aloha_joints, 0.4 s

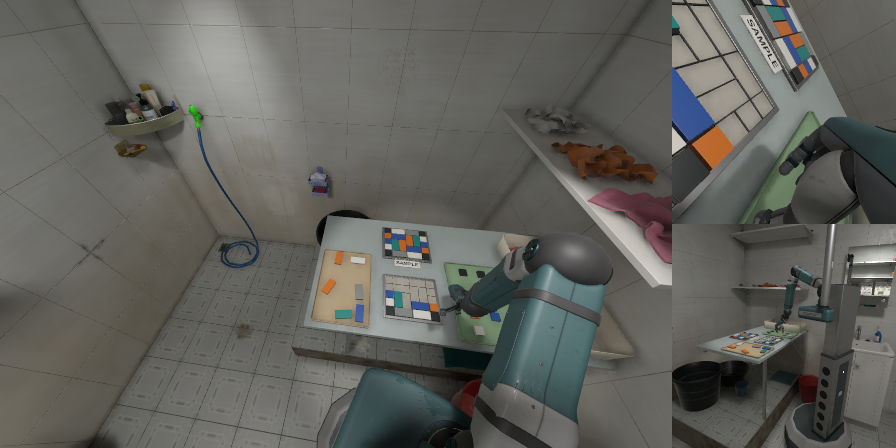R joints 1 56 116 -26 -31, 550 -15 920, 1 -31 -95, 91 39 -11, 28, tips 15 18 125, 15 77 125, 7 44 74. Torso joints 840. Base. Camera 8 213 1790, 58 34 -74, 50 -86 0
[0.022, 0.980, 2.021, -0.455, -0.538, 0.29, 0.015, 0.018, 0.125, 0.015, 0.077, 0.125, 0.007, 0.044, 0.074, 0.840, 0.000, 0.000, 0.000]

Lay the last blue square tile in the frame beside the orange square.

[0.175, 1.038, 1.929, -0.520, -0.631, 0.29, 0.015, 0.018, 0.125, 0.015, 0.076, 0.125, 0.007, 0.044, 0.074, 0.840, 0.000, 0.000, 0.000]
